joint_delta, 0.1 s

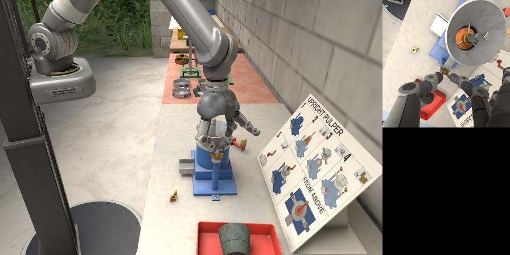R joints 39 41 -19 93 6 55 -90, 439 -473 181, 7 0 -100, 99 14 7, 14, tips 0 -20 176, 30 125 157, 0 17 178, -30 122 159. Torso joints 834. Camera 78 -1076 623, 36 80 -48, 91 -41 0

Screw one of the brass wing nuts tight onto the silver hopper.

R501505501503506491505499t500500500i500501500m500500500r500503497
